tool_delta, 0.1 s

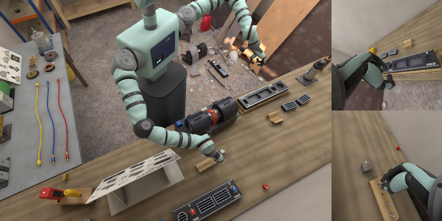R 194 937 281, -5 98 17, 82 14 -55, 1, tips 12 33 104, 20 47 105, 5 46 105. L 485 752 784, -1 100 0, -86 -1 51, 9, tips 14 -24 91, 15 -55 91, 5 -37 62. Base. Camera 992, -7 84 54, 100 8 0

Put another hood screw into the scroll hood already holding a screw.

R500501509499499500499t500500500i500499500m500500500 L500500500500500500501t500500500i500501500m500500500 B500500500
